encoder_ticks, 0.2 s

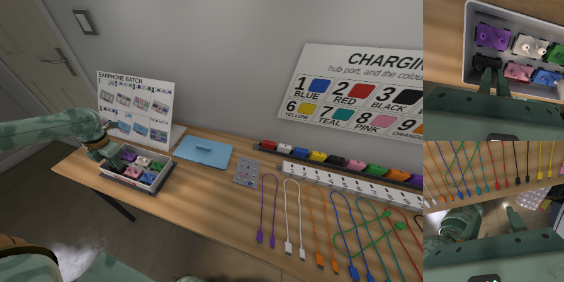R joints 121 108 -94 135 140 -128 74, 304 -439 931, 1 0 -100, 0 -100 0, 56. L joints 104 95 -106 115 109 -90 48, 377 481 806, 0 1 -100, -1 -100 -1, 12. Torso joints 219. Base. Camera 196 27 1255, 67 24 -70, 34 -94 0
3429,3272,973,3590,3645,595,2891,56,3231,3125,839,3360,3292,1022,2594,12,219,0,0,2048

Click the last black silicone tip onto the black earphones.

3429,3272,973,3590,3645,595,2891,56,3231,3124,838,3360,3291,1022,2594,27,219,0,0,2048
